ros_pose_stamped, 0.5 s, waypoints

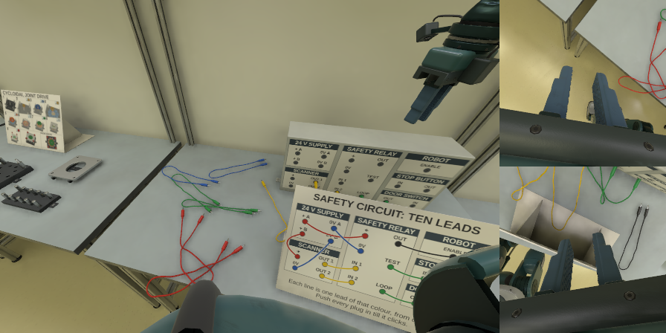R 386 -444 424, 6 1 -100, 17 -98 0, 24. L 325 416 368, 46 1 -89, 1 -100 0, 25. Base. Head -13 40. Camera 112 -19 587, 75 -17 -64, -22 -98 0
right_pose: {position: {x: 0.3864, y: -0.4440, z: 0.4240}, orientation: {x: -0.996, y: -0.087, z: -0.029, w: 0.002}}
right_gripper: {position: 0.0236}
left_pose: {position: {x: 0.3250, y: 0.4164, z: 0.3679}, orientation: {x: -0.971, y: -0.005, z: -0.238, w: 0.003}}
left_gripper: {position: 0.0246}
base: {forward: 0.0000, left: 0.0000, turn_left: 0.000}
head: {pan: -0.222, tilt: 0.699}

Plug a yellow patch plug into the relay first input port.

right_pose: {position: {x: 0.4586, y: -0.2842, z: 0.3816}, orientation: {x: -0.991, y: -0.017, z: -0.135, w: 0.000}}
left_pose: {position: {x: 0.3252, y: 0.4168, z: 0.3675}, orientation: {x: -0.971, y: -0.005, z: -0.238, w: 0.002}}
base: {forward: 0.0001, left: 0.0000, turn_left: 0.000}
